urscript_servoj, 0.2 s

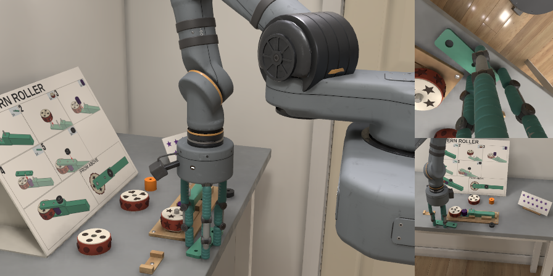R joints 1 35 53 144 5 -19 67, 394 -132 16, 0 0 -100, -99 15 0, 44. Torso joints 821. Camera 150 730 519, 25 -91 -32, -96 -27 1
servoj([0.0218, 0.6086, 0.9181, 2.5049, 0.0805, -0.3262, 1.1770])
rq_move(168)
set_torso([0.821])

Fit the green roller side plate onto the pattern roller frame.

servoj([-0.0029, 0.6473, 0.8331, 2.5276, 0.0611, -0.2554, 1.1421])
rq_move(183)
set_torso([0.822])
